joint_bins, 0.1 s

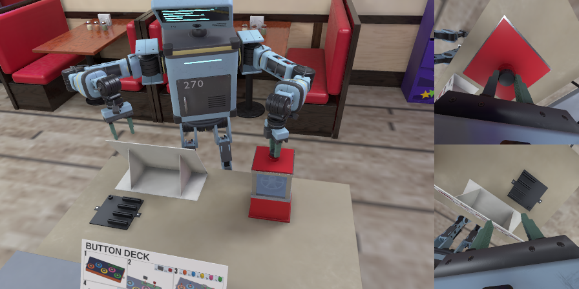R joints 92 80 -69 124 92 -91 19, 375 -372 348, 15 8 -99, 41 -91 -1, 60. L joints 97 31 -79 74 83 -97 140, 565 215 304, 0 0 -100, 99 14 0, 33. Torso joints 499. Base. Camera 1537 -127 1074, -81 10 -58, 15 99 -5

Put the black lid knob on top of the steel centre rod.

128 128 128 128 128 128 128 140 128 128 128 128 128 128 128 54 128 128 128 128
